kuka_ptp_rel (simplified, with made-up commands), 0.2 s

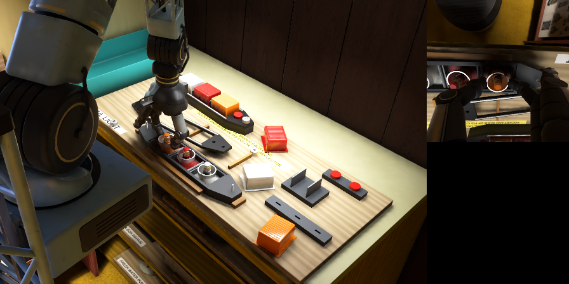R joints -18 40 4 129 -5 10 -57, 514 190 65, 1 4 -100, 14 99 4, 41, tips 0 -34 175, 30 101 175, 0 31 178, -30 98 175. Torso joints 637. Base. Camera -221 -559 827, 63 50 -60, 64 -76 4

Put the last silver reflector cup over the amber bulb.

PTP_REL {A1 -0.03, A2 0.21, A3 -0.03, A4 -0.05, A5 -0.03, A6 -0.16, A7 0.03}
GRIP(26.6)
